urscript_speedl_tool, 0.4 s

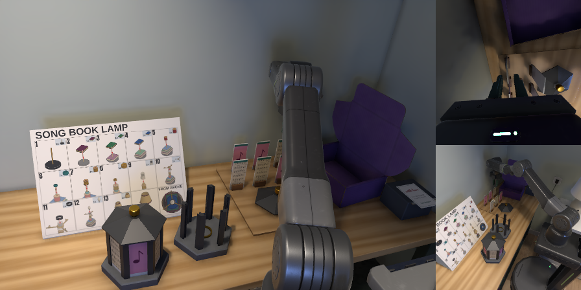R 303 674 1242, -1 100 2, 32 3 -95, 24. Base. Camera 1633, 4 52 86, 100 -8 0

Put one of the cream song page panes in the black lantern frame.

speedl(in_tool([-0.002, -0.004, 0.060, 0.02, 0.01, 0.00]), a=5)
rq_move(207)
set_base([0.000, 0.000, 0.000])
